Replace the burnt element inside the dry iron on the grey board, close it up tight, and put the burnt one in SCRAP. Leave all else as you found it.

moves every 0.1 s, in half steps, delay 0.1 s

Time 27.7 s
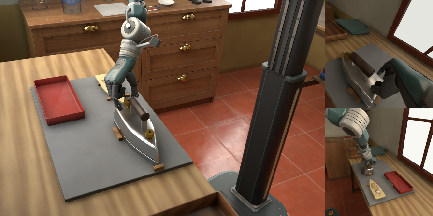C534 R481640468522595479430500429024t519519625i515573625m507543574r490540566l478540559e487540559

R478498511t497499500
R476498501t497501500
R477498489t497503500
R488498477t498504500
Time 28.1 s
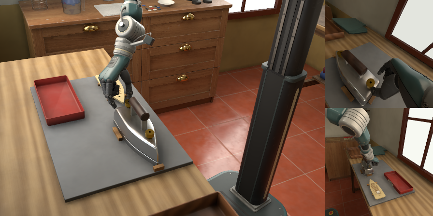C534 R476640469522595479430500428026t514517625i515573625m507543574r490540566l478540559e486538558

R497498470t500505500
R512500469
R523500471t504503500
R536500481t506500500
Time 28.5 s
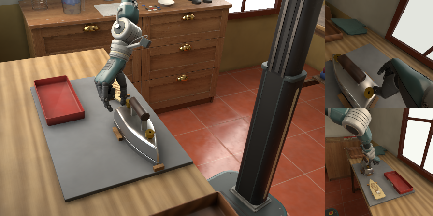C534 R475639463522595479430500428018t511525624i515573625m507543574r490540566l478540559e485539553

R542500496
R537500517t505495500
R526502533t503492501e507502530
R515502544t500492501e508498538
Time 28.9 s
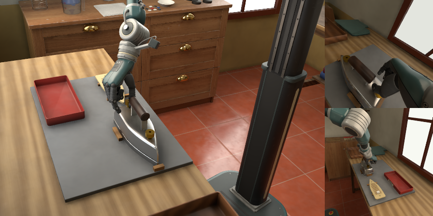C534 R482639465522595479430500428020t519524624i515573625m507543574r490540566l478540559e486540557

R512502543t498494501e509498536
R507500527t497498500
Rt497501500
Rt498503499
